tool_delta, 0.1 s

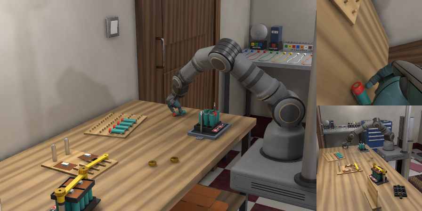R 67 556 1642, 30 92 23, -62 0 79, 20, tips 12 17 104, 13 62 106, 5 36 62. Base. Camera 573, -1 30 95, 100 3 0

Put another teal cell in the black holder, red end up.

R508500499500482500499t500500500i500500500m500500499 B500500500
